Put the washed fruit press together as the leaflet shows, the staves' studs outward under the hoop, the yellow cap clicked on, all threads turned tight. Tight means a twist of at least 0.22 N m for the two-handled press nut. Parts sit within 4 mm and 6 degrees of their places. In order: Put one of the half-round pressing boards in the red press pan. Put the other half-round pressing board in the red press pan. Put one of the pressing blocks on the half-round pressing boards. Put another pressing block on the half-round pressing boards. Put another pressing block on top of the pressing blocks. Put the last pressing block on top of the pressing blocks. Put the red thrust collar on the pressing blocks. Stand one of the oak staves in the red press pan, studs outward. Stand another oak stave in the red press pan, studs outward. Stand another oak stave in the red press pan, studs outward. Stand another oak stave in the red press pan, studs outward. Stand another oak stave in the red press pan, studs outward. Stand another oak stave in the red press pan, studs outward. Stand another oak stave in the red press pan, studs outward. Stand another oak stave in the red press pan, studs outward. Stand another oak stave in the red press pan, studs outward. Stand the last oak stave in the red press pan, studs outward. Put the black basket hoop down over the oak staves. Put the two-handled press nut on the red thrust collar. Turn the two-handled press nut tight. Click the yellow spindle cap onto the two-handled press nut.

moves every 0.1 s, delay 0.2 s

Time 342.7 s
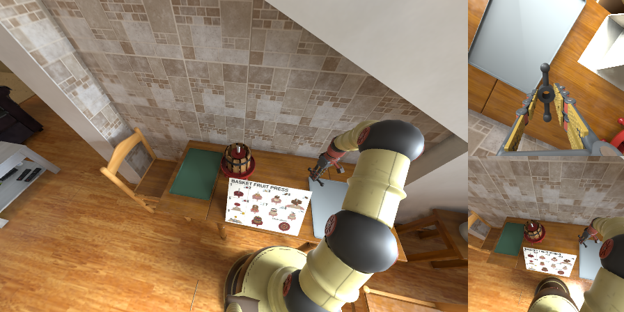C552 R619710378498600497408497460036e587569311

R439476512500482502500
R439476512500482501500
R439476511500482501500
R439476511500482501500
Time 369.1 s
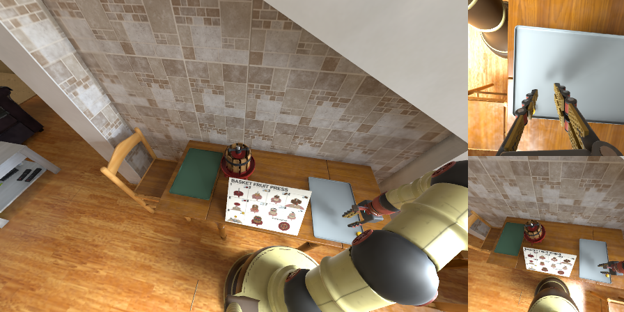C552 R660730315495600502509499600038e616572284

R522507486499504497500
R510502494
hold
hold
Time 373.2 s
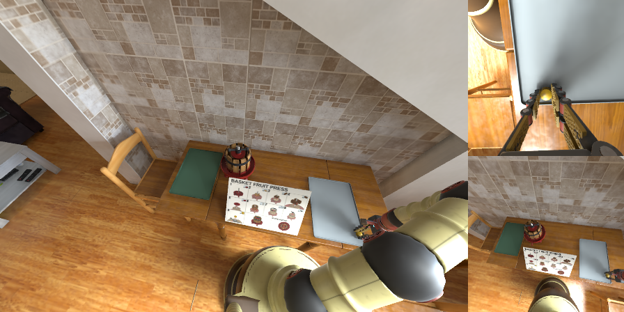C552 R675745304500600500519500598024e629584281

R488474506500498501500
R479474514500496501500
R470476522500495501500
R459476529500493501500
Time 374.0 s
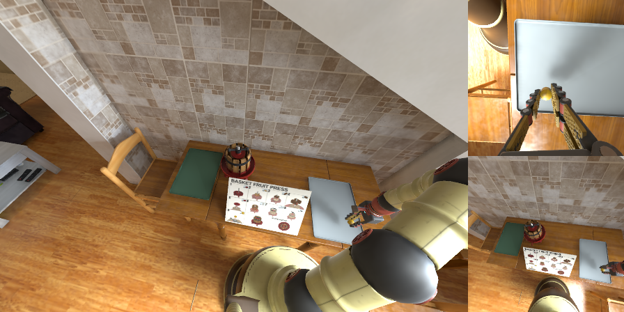C552 R656727317500600500508500600024e612567286

R445479537501488502500
R446479537501487501500
R445479536501487501500
R445478537501488501500
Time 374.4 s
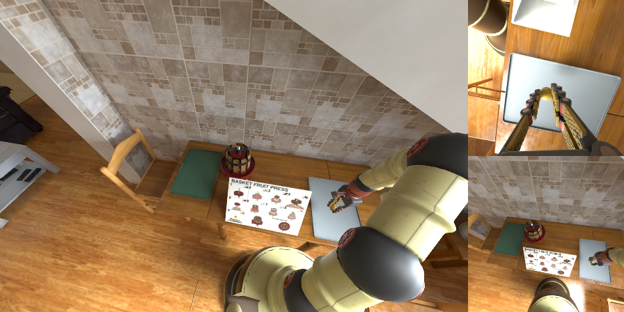C552 R633717334500600499491501600024e596559293

R445479538501488501500
R446479538500487501500
R446478538500488502500
R446477538501488502500
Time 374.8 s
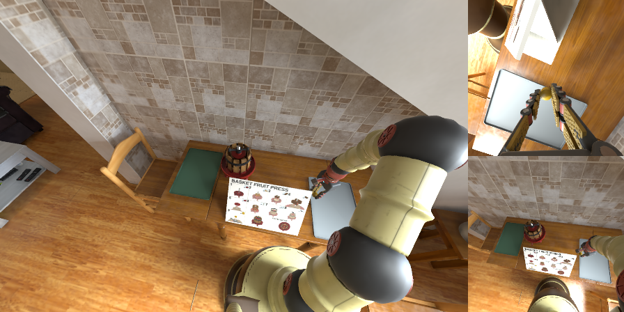C552 R610709350501600500473500596024e580554298

R446478538501488501500
R446477538501489501500
R446477538501489501500
R447477539501490501500
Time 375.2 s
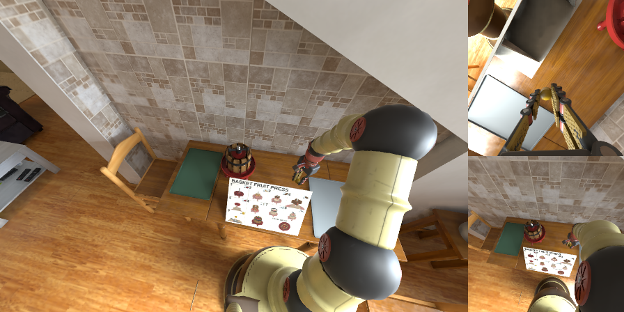C552 R587700367500600500455500590024e566551301

R447478539501491501500
R447478538501491501500
R447478538501491501500
R446480538500492501500
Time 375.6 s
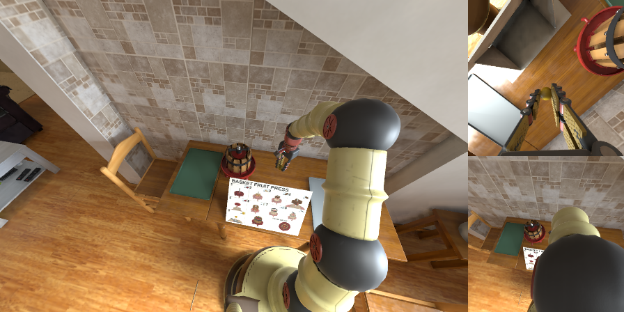C552 R564690383501600500443500582024e555551305

R446482538500492501500
R445484538501493501500
R445487537501493501500
R446491534501494501500
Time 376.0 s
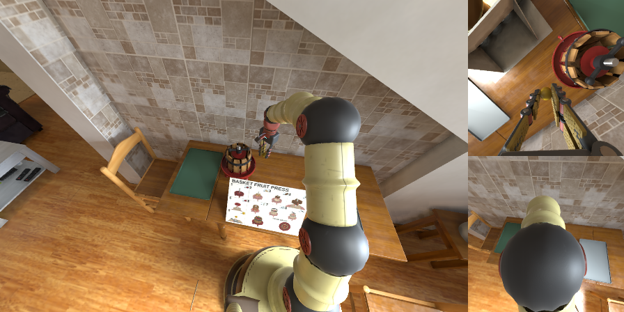C552 R540682400501600500433501574024e544555311

R449495531500495501500
R462497523500496501500
R476499514501497501500
R490499505
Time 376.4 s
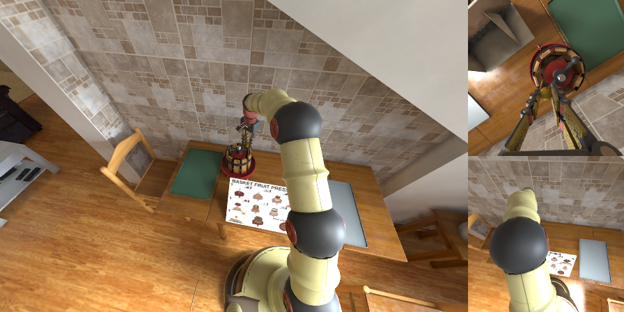C552 R517678415501600500426501568024e534564320

hold
hold
hold
hold
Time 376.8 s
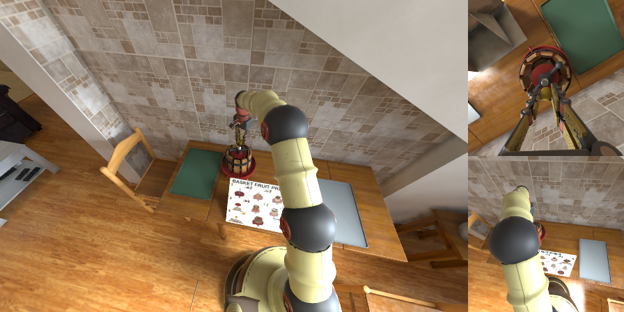C552 R510678418500600500425500566024e531567323

hold
hold
R502498499
hold
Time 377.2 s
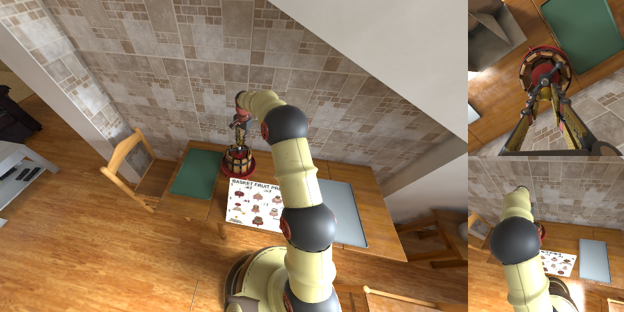C552 R510679419500600500425500566024e531567323

hold
hold
R501498498
hold
hold
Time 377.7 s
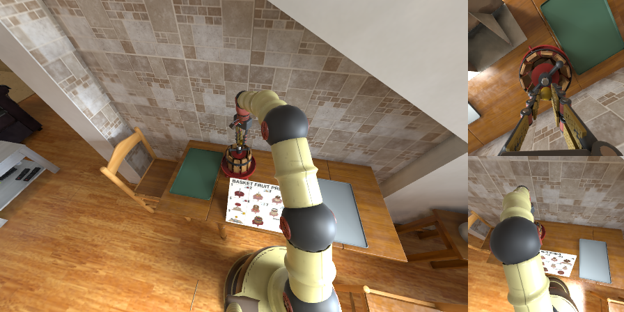C552 R510679419500600500425500566024e531567323

hold
hold
hold
hold
R501497498
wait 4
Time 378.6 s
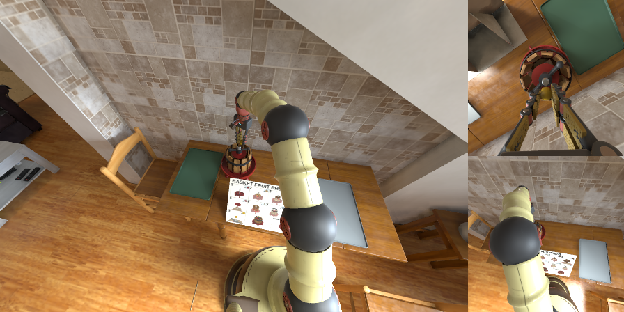C552 R510678418500600500425500566024e531567323

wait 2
R498500495
R495502491
R494502489
R494502490
R496502493
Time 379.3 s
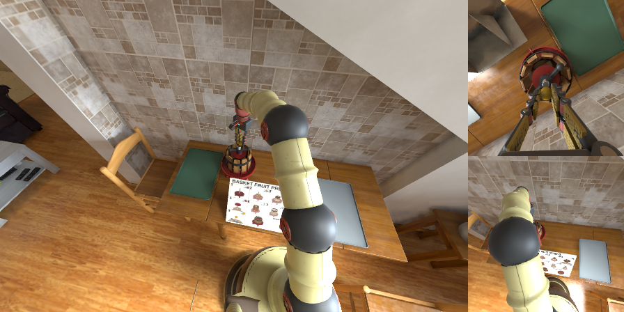C552 R509679417500600500425500566024e530566322

R499501497
R501502500
R502504499
R501506498
